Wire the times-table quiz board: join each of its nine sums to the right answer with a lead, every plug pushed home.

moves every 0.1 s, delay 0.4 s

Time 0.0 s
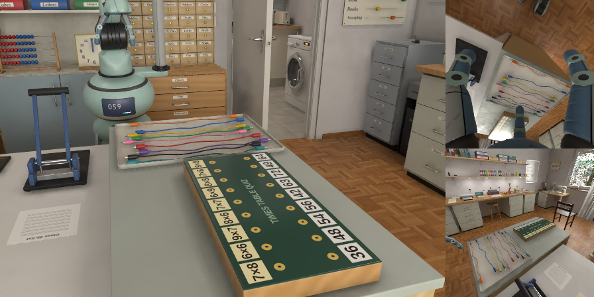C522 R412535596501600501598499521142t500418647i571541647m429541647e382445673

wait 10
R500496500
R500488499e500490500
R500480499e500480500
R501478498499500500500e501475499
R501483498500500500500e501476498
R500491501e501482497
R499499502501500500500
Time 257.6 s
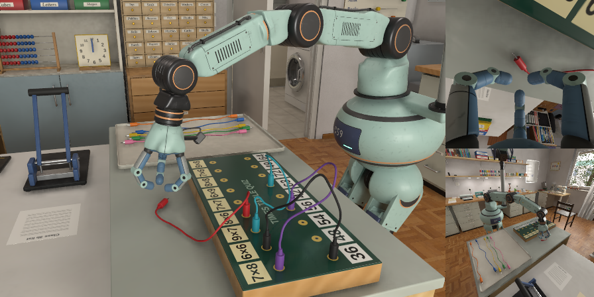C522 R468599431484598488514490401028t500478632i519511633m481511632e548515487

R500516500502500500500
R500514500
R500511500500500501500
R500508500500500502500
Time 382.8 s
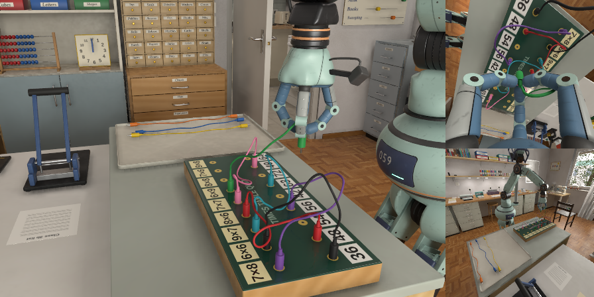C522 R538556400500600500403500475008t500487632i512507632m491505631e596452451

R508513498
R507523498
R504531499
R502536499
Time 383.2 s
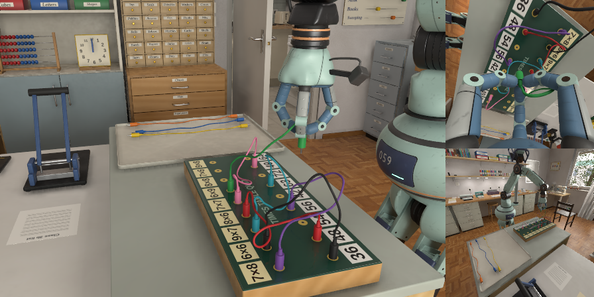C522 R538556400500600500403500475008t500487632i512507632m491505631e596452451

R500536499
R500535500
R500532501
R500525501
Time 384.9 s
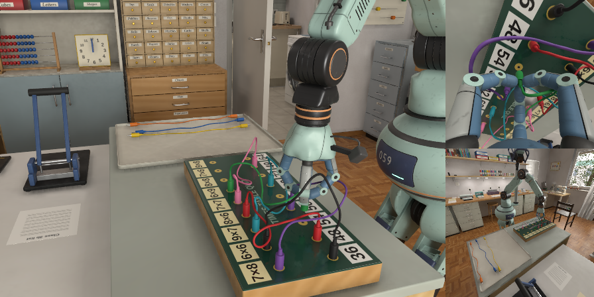C522 R542588399500600500403500475008t500487632i512507632m491505631e587463442

hold
R500502501
R500504501
R499505501
R499504501
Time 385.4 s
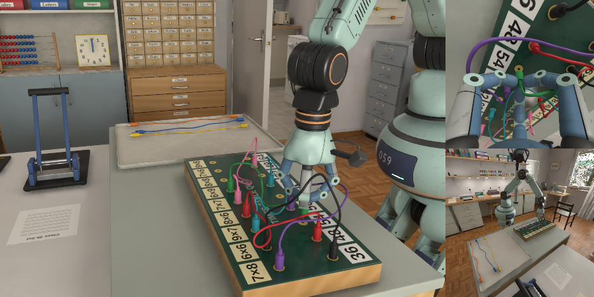C522 R542589399500600500403500475008t500487632i512507632m491505631e586464441

R500504501
R501504500
R501503500
R502501500
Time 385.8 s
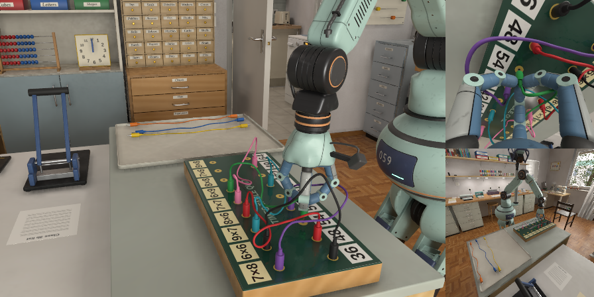C522 R542591399500600500403500475008t500487632i512507632m491505631e586465441

R502501501
hold
hold
hold
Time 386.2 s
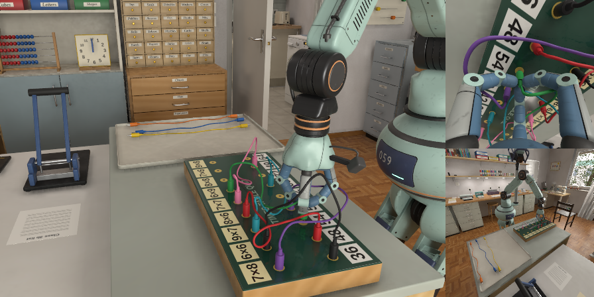C522 R542592399500600500403500475008t500487632i512507631m491505631e585465441

hold
R500503499t500511493i486492490m514493490
R500506499t500517487i479488481m521489481
R500508500t500518486i477487479m522488479
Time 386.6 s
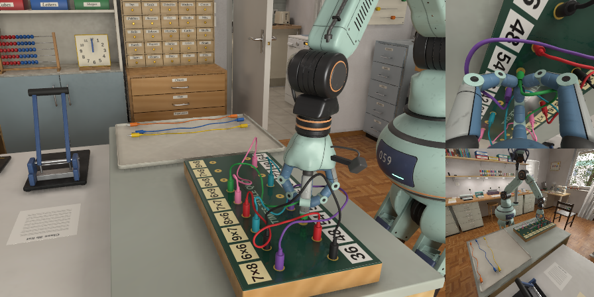C522 R542592400500600500403500475008t500488632i512507631m491505631e585465441

R500510500i477487478m523487478
R500510500501500500500t500518486i476487478
R500512500
R500514501
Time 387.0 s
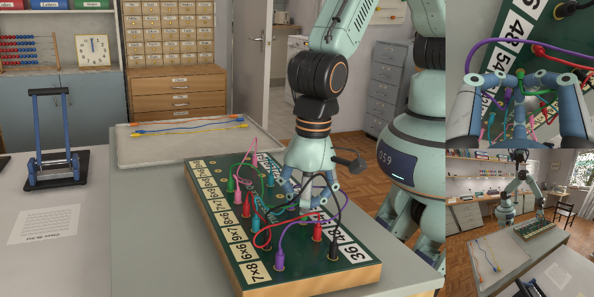C522 R542593399500600500403500475008t500488632i512507632m491505631e585466440

R500515501
hold
hold
R501507499
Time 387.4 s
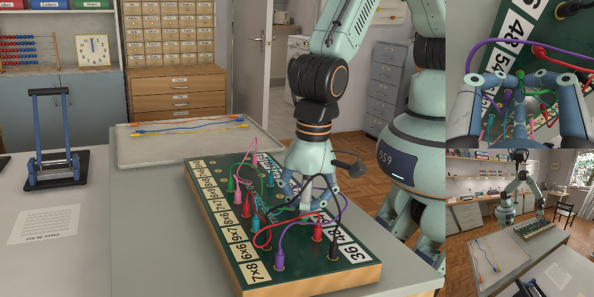C522 R542594399500600500403499475009t500488631i513507631m491505631e584467440

R501503499
R501501499
R501499499
R501498499
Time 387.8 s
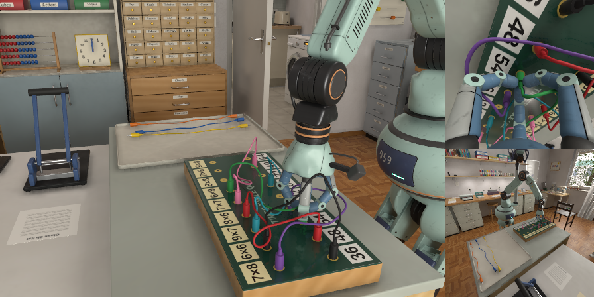C522 R542595400499600500403499475009t500489631i512507631m490505631e584467439

hold
hold
Rt500517487i477487480m523487479
Rt500516488i478488481m522488480
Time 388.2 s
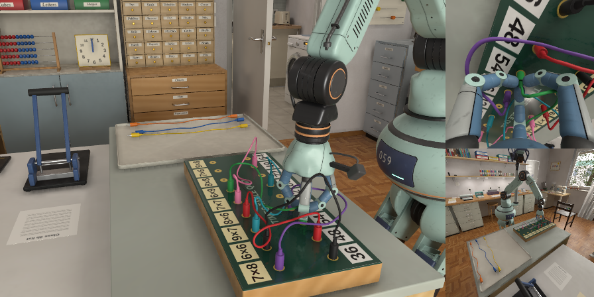C522 R542595400500600500403500475008t500489632i512507632m490505632e584467440

Rt500510491i484491487m516492486
Rt500499497i496498495m502499495
Rt500490500i506503499m492505499
Rt500489501i507505500m490506500
Rt500490501i509505501m490507501
Rt500496500i504503501m495503501
Rm499501500
